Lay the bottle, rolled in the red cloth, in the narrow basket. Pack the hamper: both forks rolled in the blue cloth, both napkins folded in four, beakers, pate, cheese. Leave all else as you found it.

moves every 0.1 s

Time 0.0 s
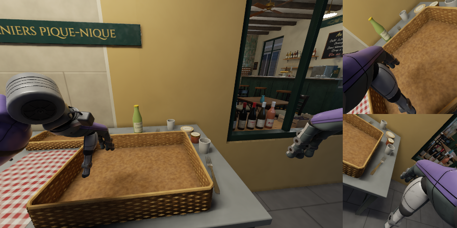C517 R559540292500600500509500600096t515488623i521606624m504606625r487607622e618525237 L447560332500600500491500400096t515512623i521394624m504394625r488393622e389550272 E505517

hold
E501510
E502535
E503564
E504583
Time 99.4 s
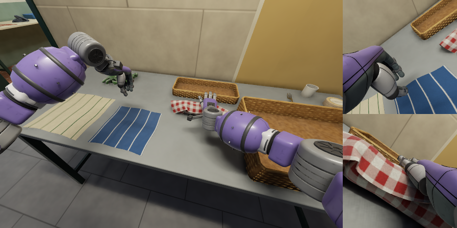C543 R543617381511588546522453585030t556603575i526643597m504653602r482645597e570563277 L451579369500600500475500403022t515472624i521435626m504435625r488434622e400554291 E514543

R504505515
R503506514t500500499
R503505514t500501499
R503505512
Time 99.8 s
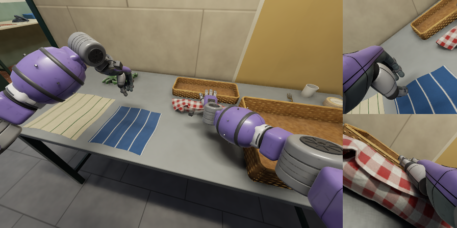C543 R545618386511588545522453586029t555604575i526643597m504653602r482645597e564562279 L451579369500600500475500403022t515472624i521435626m504435625r488434622e400554290 E514543

R501504508
hold
hold
hold
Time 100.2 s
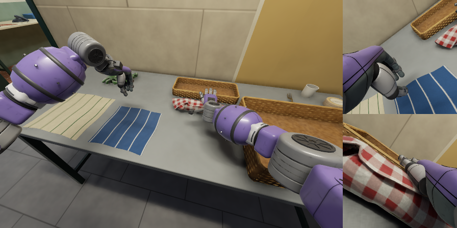C543 R545618389511588545522453586029t555604574i526643597m504653602r482645597e562562280 L451579369500600500475500403022t515472624i521435626m504435625r488434622e400554290 E514543

R500499499
R500493499
R500488500
R500486499
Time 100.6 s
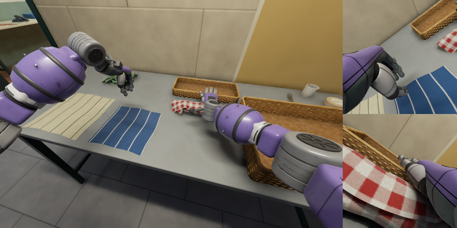C543 R545615388512588545522453585029t556604574i526643597m504653602r482645597e564561280 L451579369500600500475500403022t515472624i521435626m504435625r488434622e400554290 E514543

R500485498e510490501
R500484496e512488500
R499482493496500501500
R499479491492500502500
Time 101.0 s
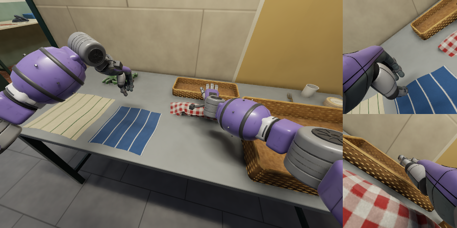C543 R545608386512589544522454586029t556604574i526643597m504653602r482645597e569556280 L451579369500600500475500403022t515472624i521435626m504435625r488434622e400554290 E514543

R498478489490500503500
R498476487490500503500
R498476486490500502500
R498477486491500502500
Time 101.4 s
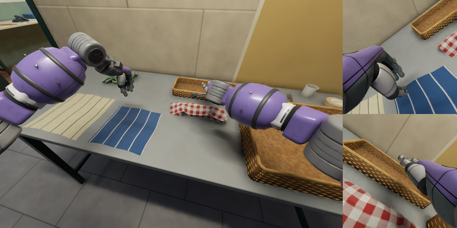C543 R544599381509595531524468592029t556604574i526643597m504653602r482645597e574549280 L451579369500600500475500403022t515472624i521435626m504435625r488434622e400554290 E514543

R498477486491500503500e509480501
R498478487491500502500
R499486492494499501500
hold
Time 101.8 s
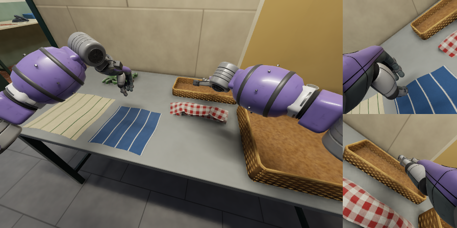C543 R543590375506598520524479595029t556604574i526643597m504653602r482645597e578541280 L451579369500600500475500403022t515472624i521435626m504435625r488434622e400554290 E514543

hold
hold
hold
Rt511492504i499496505m500498502r500500501
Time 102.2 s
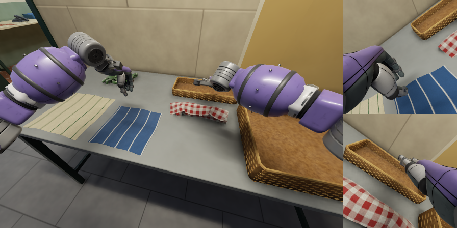C543 R543590375505598520524480595029t556604574i526643597m504653602r482645597e578541280 L451579369500600500475500403022t515472624i521435626m504435625r488434622e400554290 E514543

R500500500t523467520i497485515m500487511r501495506
Rt514438538i496476520m500473518r503484514
Rt479416544i496470520m500465517r504477517
Rt441415530m500471512r504471517
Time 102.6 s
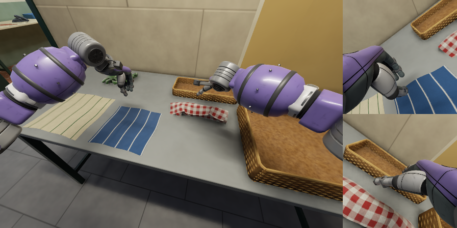C543 R543590375505598520524480595073t562530620i522614620m504620622r486625613e578541280 L451579369500600500475500403022t515472624i521435626m504435625r488434622e400554290 E514543

Rt446445511i499487506m500480505
Rt468471498r501486505
Rt488490497
hold
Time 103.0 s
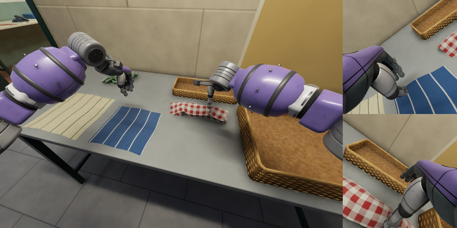C543 R543590375505598520524480595096t516489623i521606624m504606625r487607621e578541280 L451579369500600500475500403022t515472624i521435626m504435625r488434622e400554290 E514543

hold
hold
hold
R498506497497502501500t500504501i500495501m500495500r500496500
R496512494494503502500
